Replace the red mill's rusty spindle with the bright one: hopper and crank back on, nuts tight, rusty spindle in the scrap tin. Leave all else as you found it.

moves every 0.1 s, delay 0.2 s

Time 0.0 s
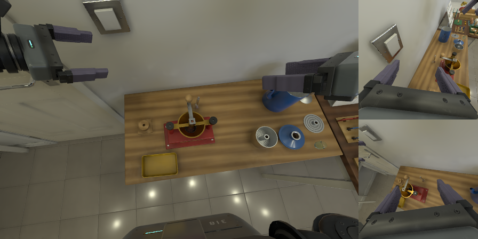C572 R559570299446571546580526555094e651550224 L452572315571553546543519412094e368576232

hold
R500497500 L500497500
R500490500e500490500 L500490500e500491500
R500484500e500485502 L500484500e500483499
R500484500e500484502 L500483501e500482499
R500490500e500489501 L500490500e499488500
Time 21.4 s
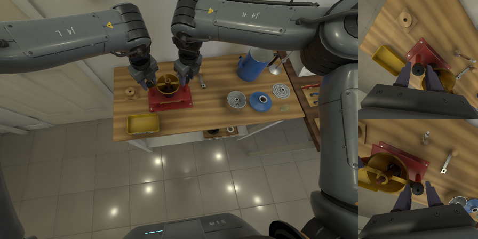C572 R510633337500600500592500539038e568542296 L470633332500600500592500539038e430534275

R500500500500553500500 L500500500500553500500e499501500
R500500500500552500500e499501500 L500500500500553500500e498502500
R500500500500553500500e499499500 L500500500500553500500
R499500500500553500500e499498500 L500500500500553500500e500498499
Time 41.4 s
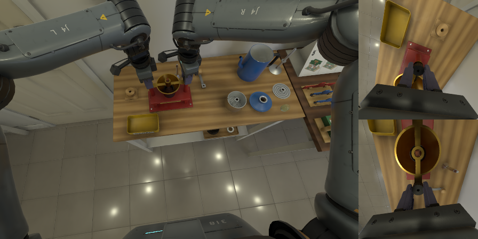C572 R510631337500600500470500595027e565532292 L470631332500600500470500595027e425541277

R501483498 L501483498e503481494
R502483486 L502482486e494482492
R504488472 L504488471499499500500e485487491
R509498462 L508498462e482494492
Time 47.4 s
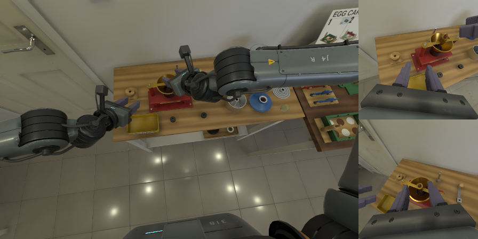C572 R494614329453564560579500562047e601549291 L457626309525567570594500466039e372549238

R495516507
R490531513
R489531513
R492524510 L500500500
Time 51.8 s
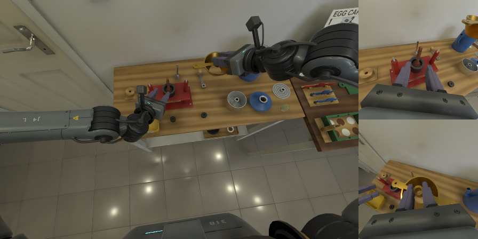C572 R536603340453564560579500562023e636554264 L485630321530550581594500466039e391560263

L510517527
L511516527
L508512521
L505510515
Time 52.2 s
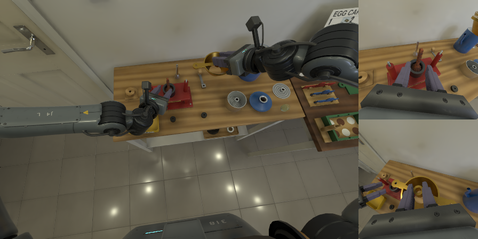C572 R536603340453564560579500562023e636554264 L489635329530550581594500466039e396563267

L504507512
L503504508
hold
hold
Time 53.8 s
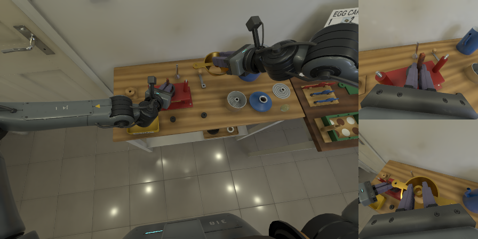C572 R536603340453564560579500562023e636554264 L490639335530550581594500466011e399565269

L500481500
L500478500500500499500e496488496
L495472495497499495500e489485492
L489469488492496490500e481485484
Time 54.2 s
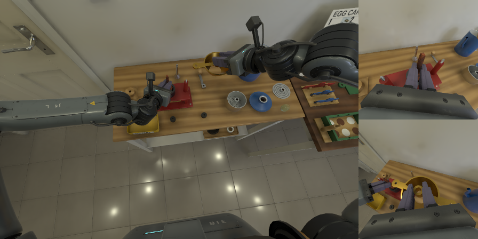C572 R536603340453564560579500562023e636554264 L490631335530550581594499466011e397561268

L482476481485493481500e471493476
L478485475479489474500e466498469
L477494474475487472500e468502468
L479499476473486472500e473502470
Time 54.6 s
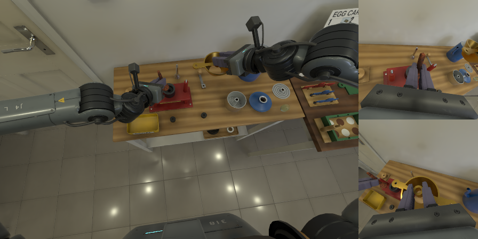C572 R536603340453564560579500562023e636554264 L482620325538559571591462483011e386558258

L482504478472485474500e478504473
L483508480472484476500e482505476
L484512482471483477500e486507480
L485514483470482479500e489506483
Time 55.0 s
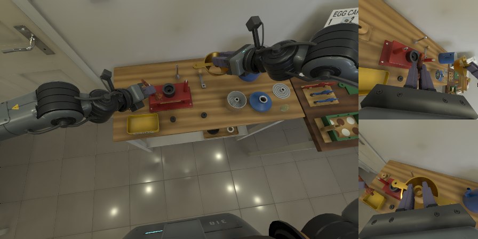C572 R536603340453564560579500562023e636554264 L475622316547568556572433521011e375559245

L486517485469482481500
L487519486468481483500
L487520487468481485500
L487521487468480488500
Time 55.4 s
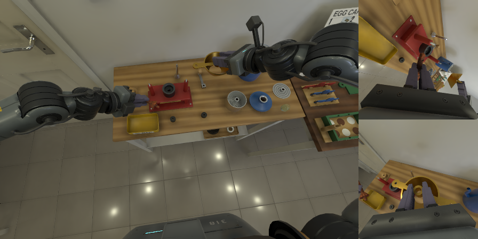C572 R536603340453564560579500562023e636554264 L468630308557575533534442574011e371562239

L485524485467480490500
L485527484467480491500e499508499
L485534485471483494500e501511501
L487537487477487497500e502513504
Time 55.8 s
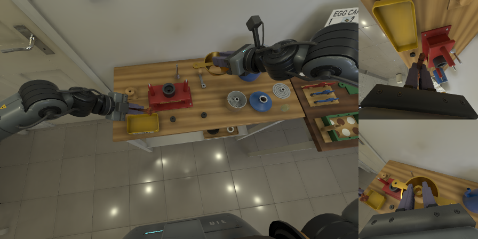C572 R536603340453564560579500562023e636554264 L462640302561578515504478598011e371567238

L493525492487492498500e501508503
hold
hold
hold
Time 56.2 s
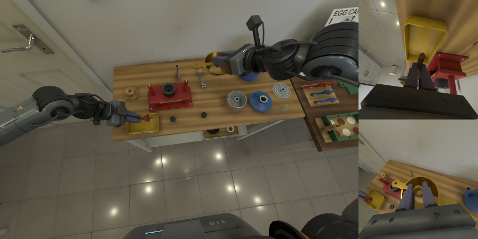C572 R536602340453564560579500562023e636554264 L458650299562578506491500600011e371570239

hold
hold
L499517500
L499534500
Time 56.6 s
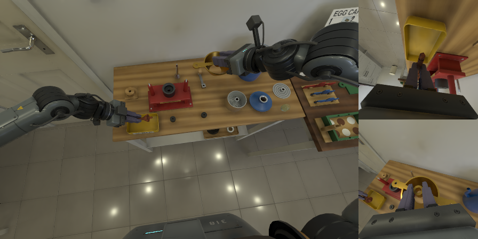C572 R536603340453564560579500562023e636554264 L458650299562578506491500600011e371570239

L500534499500499499500
L500526500
L499521501
L500516501
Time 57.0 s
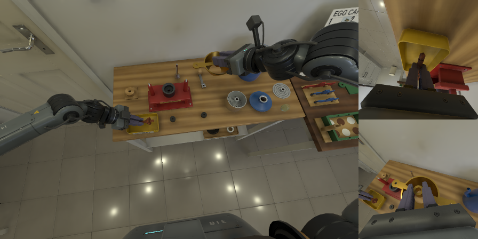C572 R536603340453564560579500562023e636554264 L458664299563578506490500600011e373576241

L500509500
hold
hold
L500500500500500500517
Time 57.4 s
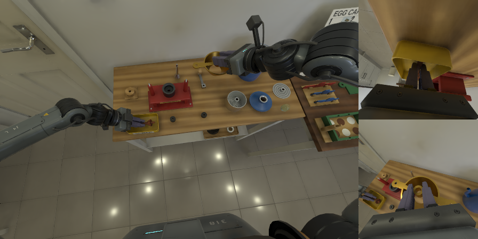C572 R536603340453564560579500562023e636554264 L458668299562578506490500600011e374578242

hold
hold
hold
hold
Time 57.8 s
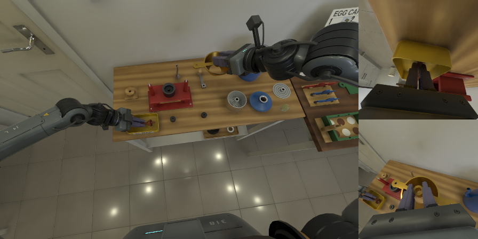C572 R536603340453564560579500562023e636554264 L458668299562578506490500600011e374578242

hold
L500496500
L500478500
L500459501502503500500e494480494
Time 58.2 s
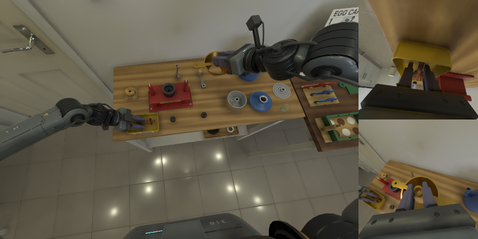C572 R536603340453564560579500562023e636554264 L458668299562578506490500600028e373578241

L500453501513513500500e492476491
L500457501524524500500
L501463500529529500500
L501467501530529500500
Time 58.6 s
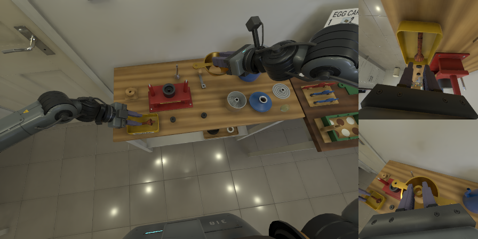C572 R536603340453564560579500562023e636554264 L458648299564576510515475596028e370570237

L502470504530529501500
L502474506531528502512
L504476509532528503500
L506479513531528503500
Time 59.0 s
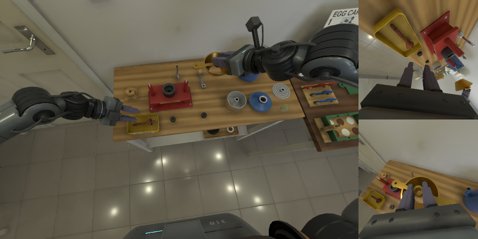C572 R536603340453564560579500562023e636554264 L459636300568572515548441565028e367566231

L508484518532527503500e502492506
L509490521533526504500
L509493522533526505500
L510496523533525506500
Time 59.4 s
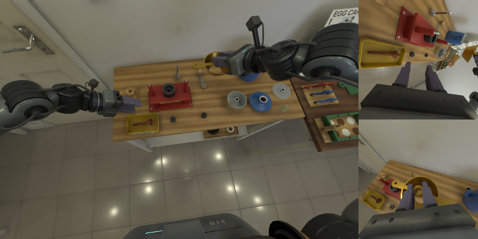C572 R536603340453564560579500562023e636554264 L462628308571567521568427506040e369562234

L510499524533524506500
L511500525534524506500
L511499527534524507500
L512499529534523508500e512497520
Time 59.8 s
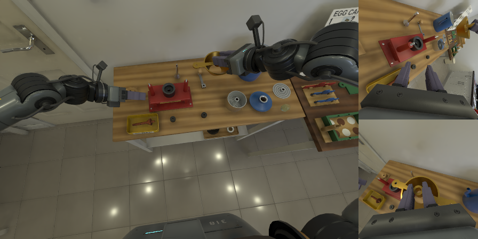C572 R536603340453564560579500562023e636554264 L467627318574562526564446445040e372562241

L514499533535522509500e515494523
L515499538533520508500
L517499542521513505500
L519500545509505502500
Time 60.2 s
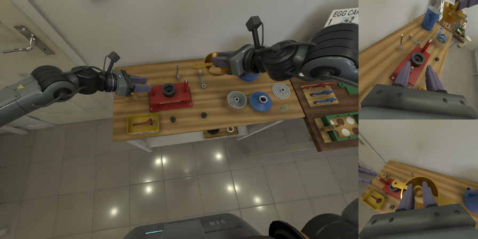C572 R536603340453564560579500562023e636554264 L473627333576557531543492410040e379562251

L520501547
L520506545
L519518538
L517532529
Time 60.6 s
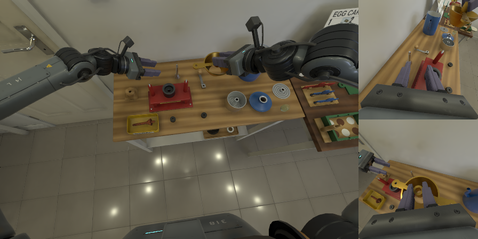C572 R536603340453564560579500562023e636554264 L481628354577556532538500408040e394564266

L514543517
L510546507
L504530501
hold
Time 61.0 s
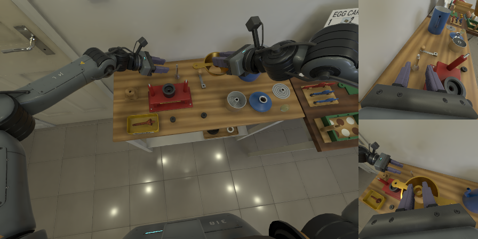C572 R536603340453564560579500562023e636554264 L488645362577556532538500408040e407576273

hold
hold
L512511506
L523520512
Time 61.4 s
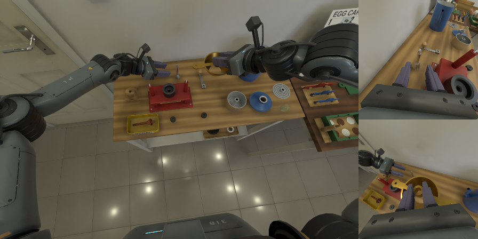C572 R536603340453564560579500562023e636554264 L488648363577556532539500408040e407577273

L526519511
L519514508
L513512506
L511509505
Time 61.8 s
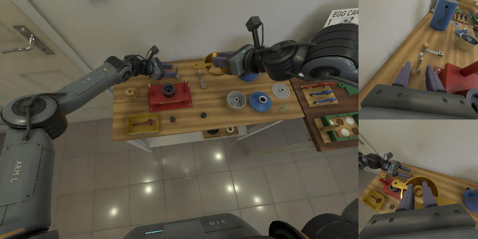C572 R536603340453564560579500562023e636554264 L497655367577556532539500408040e419583277

L507505503
hold
hold
L500500500500500501460
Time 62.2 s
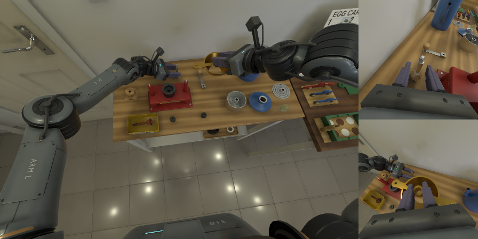C572 R536603340453564560579500562023e636554264 L500658368577556532539500408040e424586278

hold
L501500500500500500500
hold
hold
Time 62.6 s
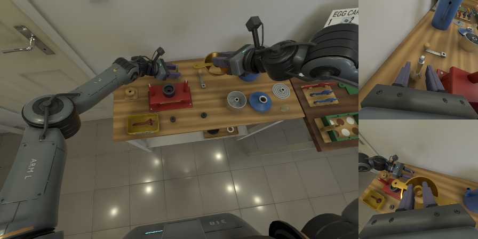C572 R536603340453564560579500562023e636554264 L501658368576556532539500408039e424585278

hold
hold
hold
hold
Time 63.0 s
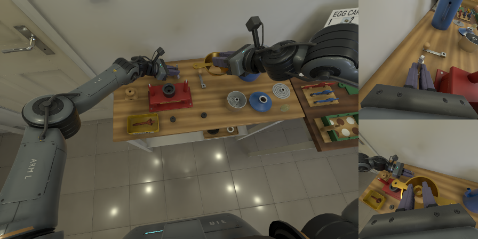C572 R536603340453564560579500562023e636554264 L500658368576556532539500408011e424585278

hold
L500492500
L500484500
L499476499500499500500
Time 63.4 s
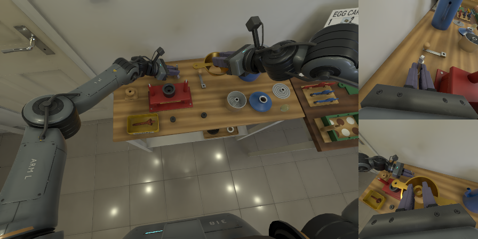C572 R536603340453564560579500562023e636554264 L501657368576556532539500408011e423585278

L499471495500497500500
L498467487499491501500
L497466478498484502500
L496468470498479502500e462473484
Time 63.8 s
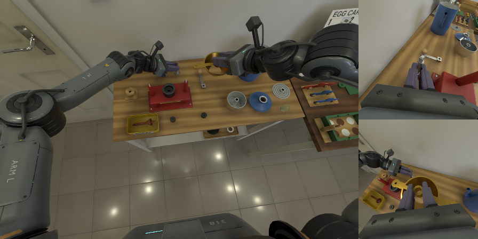C572 R536603340453564560579500562023e636554264 L500645365573557537545500411011e414576276

L497470467499475501500
L497471465500473501500
L495470465501472500500
L491471466502474499500
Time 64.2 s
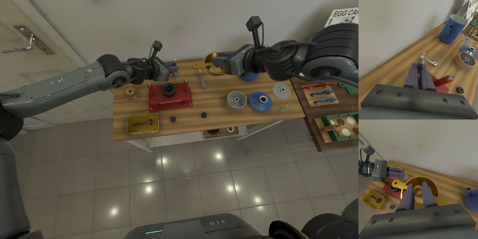C572 R536603340453564560579500562023e636554264 L498631351553559560575500434011e400566270

L487477467502477498500
L486498475502484499500
L488519486501492500500
L493519493500497500500
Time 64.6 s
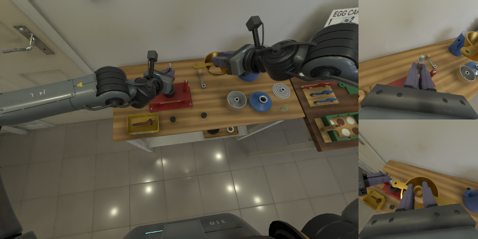C572 R536603340453564560579500562023e636554264 L492622337531556577593500463011e397563268

hold
hold
hold
L500500500500499500500
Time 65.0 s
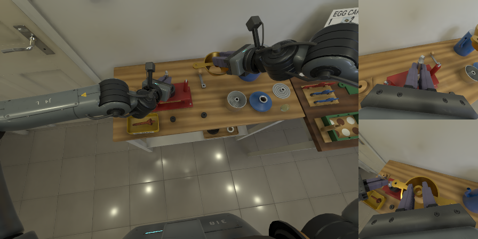C572 R536603340453564560579500562023e636554264 L491627335529556578594500465011e396566267

L500500500
L501505500
L500514501
L500519501e501507501
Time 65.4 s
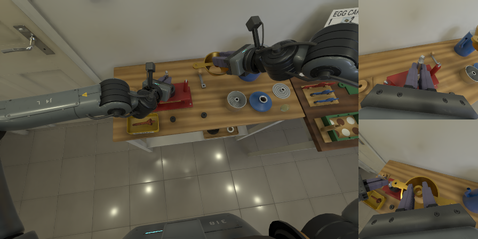C572 R536603340453564560579500562023e636554264 L491628335528556578594500466011e397566268

L500519500
L500516500
L500514500
L500510500
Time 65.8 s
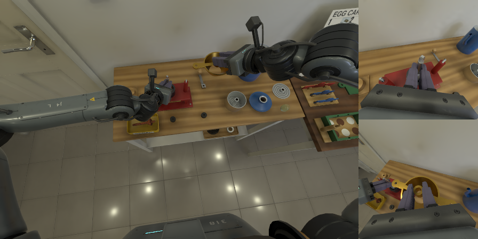C572 R536603340453564560579500562023e636554264 L491636336528556578594500466011e397570268

hold
hold
L500501500500500500522
hold
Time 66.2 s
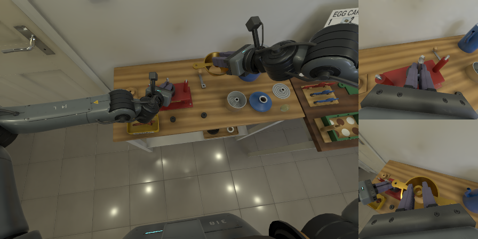C572 R536603340453564560579500562023e636554264 L491639335528556578594500466011e397571268

hold
hold
hold
hold
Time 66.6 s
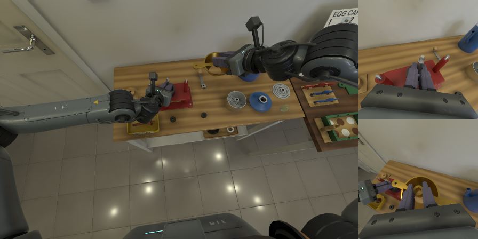C572 R536603340453564560579500562023e636554264 L491639335528556578594500466011e397571268

hold
hold
hold
hold
